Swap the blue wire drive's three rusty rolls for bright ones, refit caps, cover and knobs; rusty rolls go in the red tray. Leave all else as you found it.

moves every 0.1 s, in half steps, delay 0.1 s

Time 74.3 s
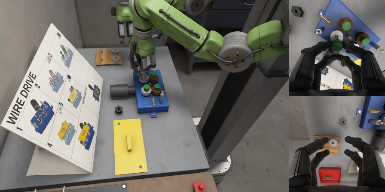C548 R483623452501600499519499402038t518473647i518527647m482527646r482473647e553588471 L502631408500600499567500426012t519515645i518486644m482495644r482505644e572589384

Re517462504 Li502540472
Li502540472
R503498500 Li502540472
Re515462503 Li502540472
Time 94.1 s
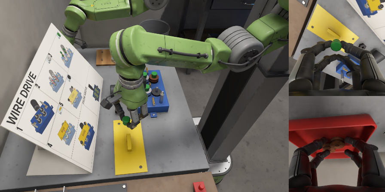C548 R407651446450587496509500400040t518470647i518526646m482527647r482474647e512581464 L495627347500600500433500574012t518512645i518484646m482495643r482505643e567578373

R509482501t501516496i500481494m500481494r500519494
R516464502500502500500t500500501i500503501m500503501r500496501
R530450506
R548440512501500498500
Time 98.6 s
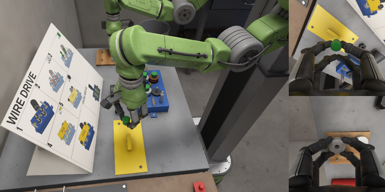C548 R470647468500600500513500401018t520484645i518519645m482513644r482487644e545600475 L495627347500600500433500574012t518512645i518484646m482495643r482505643e567578373

R538422446
R549430427500498500500
R557444415
R563464407500496497500
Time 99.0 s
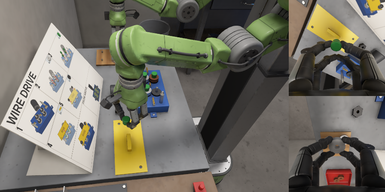C548 R477632457499600500514500401018t520484645i518519645m482513644r482487644e548596472 L495627347500600500433501574012t518512645i518484646m482495643r482505643e567578373

R566484402i501456470m501463474r501537475
R567494401i501456470m501463474r501537475
R567498401498498499500i501456470m501463475r501537475
R567500401i501456470m501463475r501537475
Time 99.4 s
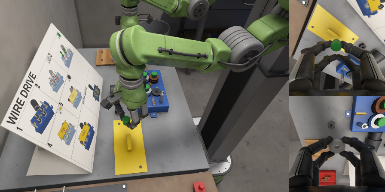C548 R490627437500600500516501401018t520484645i518518645m482513644r482487644e555592468 L495627347500600500433500574012t518512645i518484646m482495643r482505643e567578373

R567500401498498499500i501456470m501463475r501537475
R569498399498496499500i501456470m502463475r502537475
R569498399i502456470m502463475r502537475
R569500402498498499500t497530482i502456470m502463475r502537475
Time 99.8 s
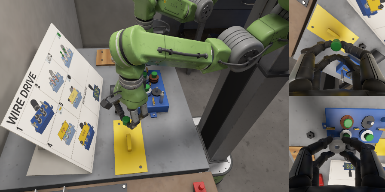C548 R504627415499600501518501402018t520484645i518518645m482513644r482487644e558592463 L495627347500600500433501574012t518512645i518484646m482495643r482505643e567578373

R563502410498498499500i502456470m502463475r502537475
R546518435i502456470m502463475r502537475
R528534461i502456470m502463475r502537476
R514524483i502456470m502463475r502537476
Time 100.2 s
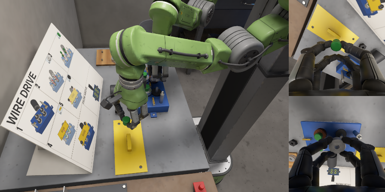C548 R517629396500600501519501402018t520484645i518519645m482513644r482487644e558593455 L495627347500600500433500574012t518512645i518484646m482495643r482505643e567578373

R507506497i502456470m502463475r502537476 L500498503
Ri502455470m502463475r502537476
Ri502455470m502463475r502537476
Ri502455470m502463475r502537476
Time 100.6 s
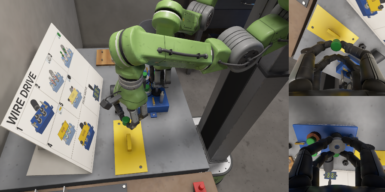C548 R518632394500600500519500402018t520484645i518519645m482513644r482487644e558596454 L495627347500600500433500574012t518512645i518484646m482495643r482505643e566578373

Ri502455470m502463475r503537476
R499504502i502455470m503463475r503537476
R498510503i502455470m503463475r503537476
R498514503i503455470m503463475r503536476
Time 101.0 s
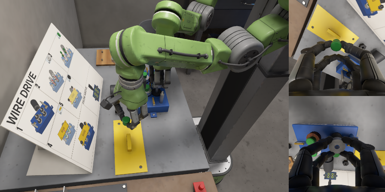C548 R518633394500600500519500402018t520484645i518518645m482513644r482487644e558596454 L495627347500600500433500574012t518512645i518484646m482495643r482505643e566578373

R499516502i503455470m503463475r503536476
R502518501i503455469m503463475r503536476e500504503
R503518502i503455469m503463475r503536476e502504504
R503518502i503455469m503463475r503536476e504504505
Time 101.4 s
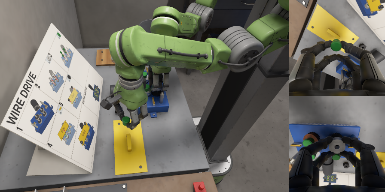C548 R518637394500600500519500402018t520484645i518518645m482513644r482487644e558598454 L495627347500600500433500574012t518512645i518484646m482495643r482505643e566578373

R503516502i503455469m503463475r503537476
R502516501t497530482i503456469m503463475r503537475
R502512501i503456469m503463475r503537475
Ri503456469m503464475r503537475
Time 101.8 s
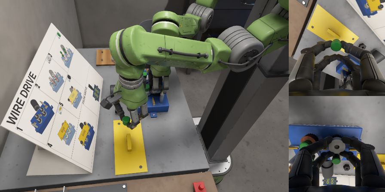C548 R518640394500600500519500402018t520484645i518518645m482513644r482487644e559599455 L495627347500600500433500574012t518512645i518484646m482495643r482505643e566578373

R502510501i503456469m503463475r503537476
Ri503456469m504463475r504537476
Ri503456469m504463475r504537476
Ri503456469m504463475r504537476
R502512501t499516493i502474488m502480490r502520490
R502512501500498497500t500499500i500499500m500499500r500501500
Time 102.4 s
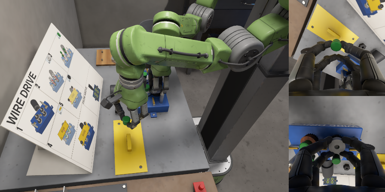C548 R518640394499600500519500402019t520484645i518518645m482513644r482487644e559599455 L495627347500600500433500574012t518512645i518484646m482495643r482505643e566578373

Ri500501500m500501500r500499500
Rt500499500i500501500m500502500r500499501
Rt499499500i500501500m500501500r500498502 Lt500472484i500544469
Rt499498500i500502500m500502500r500497502
